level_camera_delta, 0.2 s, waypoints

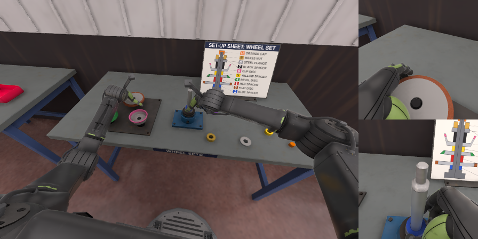R 50 442 483, -48 85 21, 40 0 92, 19, tips 16 23 124, 15 70 125, 6 44 68, -10 41 61, -21 40 55. L -264 501 612, 38 85 38, 71 0 -70, 96, tips 15 30 113, 21 -123 112, 4 -124 114, -13 -124 110, -28 -118 91. Base. Camera 1343, 0 74 67, 100 0 0

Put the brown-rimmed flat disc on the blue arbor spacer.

R500500500500500500485t500503500i501495499m500500501r500500500l500500500 L500500500500500500500t500498501i500503503m500503502r500502502l500502502 B500500500
